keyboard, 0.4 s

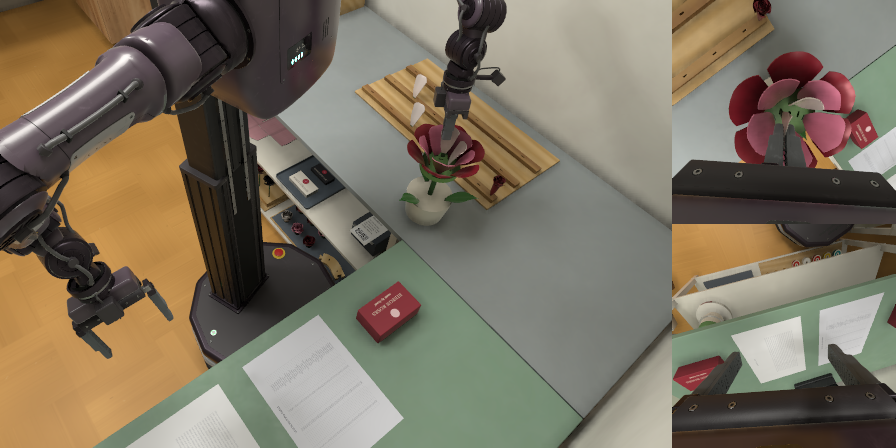R -293 863 366, 36 91 -22, 82 -19 54, 110. L 328 803 864, 4 98 -18, -4 -18 -98, 2. Base. Camera 1822, 6 81 59, 100 -8 0

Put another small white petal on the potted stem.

L> d1 f2 x2
